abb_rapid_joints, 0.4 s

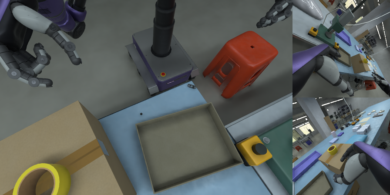R joints 3 34 48 138 43 -91 80, 602 -694 322, 74 40 -55, 43 -90 -8, 48, tips 26 27 218, 27 126 213, 11 76 130, -17 70 116, -38 68 104. L joints 32 45 -27 139 63 -54 105, 573 55 333, -11 -98 -17, -93 5 35, 168, tips 26 18 216, 37 -182 218, 7 -183 219, -22 -184 213, -49 -181 180. Torso joints 394. Camera 941 -565 669, -41 16 -90, 41 91 -2
T_ROB_R: MoveAbsJ [3.0,34.0,47.9,138.4,43.5,-91.3,79.8], vmax, fine, tool0;
T_ROB_R: g_MoveTo 48.1;
T_ROB_R: Set_thumb [26.5,26.9,217.5];
T_ROB_R: Set_index [27.0,126.3,212.7];
T_ROB_R: Set_middle [10.8,76.0,129.8];
T_ROB_R: Set_ring [-17.1,70.0,115.6];
T_ROB_R: Set_little [-37.6,68.3,104.2];
T_ROB_L: MoveAbsJ [32.5,45.3,-27.4,139.1,63.0,-53.7,105.1], vmax, fine, tool0;
T_ROB_L: g_MoveTo 168.0;
T_ROB_L: Set_thumb [26.2,18.5,216.2];
T_ROB_L: Set_index [36.9,-182.3,218.3];
T_ROB_L: Set_middle [7.0,-182.9,219.3];
T_ROB_L: Set_ring [-22.0,-184.0,212.7];
T_ROB_L: Set_little [-49.1,-180.7,180.0];
Set_torso [394.2];

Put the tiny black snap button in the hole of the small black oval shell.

T_ROB_R: MoveAbsJ [16.4,43.0,24.9,137.7,27.7,-99.6,93.1], vmax, fine, tool0;
T_ROB_R: g_MoveTo 25.2;
T_ROB_R: Set_thumb [27.7,42.9,199.5];
T_ROB_R: Set_index [29.3,109.2,198.0];
T_ROB_R: Set_middle [10.7,76.0,129.7];
T_ROB_R: Set_little [-37.2,68.4,104.0];
T_ROB_L: MoveAbsJ [32.5,45.3,-27.4,139.0,63.4,-53.5,104.8], vmax, fine, tool0;
